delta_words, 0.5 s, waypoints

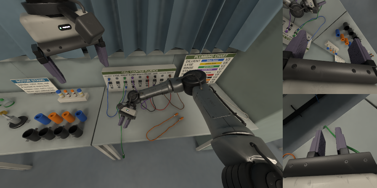R -105 523 237, -38 50 -78, -90 -1 43, 25. L -144 127 207, 0 100 0, -76 0 -65, 94. Base. Camera 605, 0 74 67, 100 0 0

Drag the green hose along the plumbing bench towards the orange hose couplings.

R left 15 down 59 near 43 ccw 3 tipright 1 L down 1 tipaway 0 B500500500
